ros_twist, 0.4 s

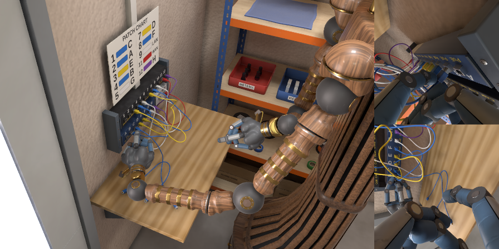R 421 157 243, 82 1 -58, -48 56 -68, 0, tips 0 17 154, 27 0 179, 0 -24 111, -27 0 179. L 784 254 214, 43 -90 6, 90 43 -7, 0, tips 0 -33 116, 11 -2 179, 0 8 149, -12 -2 180. Base. Camera 266 1226 1254, 22 -72 -66, -94 -34 5

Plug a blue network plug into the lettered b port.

right_twist: {linear: {x: 0.000, y: 0.000, z: 0.000}, angular: {x: 0.00, y: 0.00, z: 0.00}}
right_gripper: {position: 0.000}
right_thumb: {thumb_x: 0.000, thumb_y: 0.003, thumb_z: -0.008}
right_index: {index_x: 0.000, index_y: 0.000, index_z: 0.000}
right_middle: {middle_x: 0.000, middle_y: 0.000, middle_z: 0.000}
right_ring: {ring_x: 0.000, ring_y: 0.000, ring_z: 0.000}
left_twist: {linear: {x: -0.002, y: -0.002, z: 0.000}, angular: {x: -0.01, y: 0.02, z: 0.06}}
left_gripper: {position: 0.000}
left_thumb: {thumb_x: 0.000, thumb_y: 0.000, thumb_z: -0.005}
left_index: {index_x: -0.007, index_y: 0.008, index_z: -0.006}
left_middle: {middle_x: 0.000, middle_y: 0.000, middle_z: 0.000}
left_ring: {ring_x: 0.008, ring_y: 0.009, ring_z: -0.008}
cmd_vel: {linear: {x: 0.000, y: 0.000}, angular: {z: 0.000}}
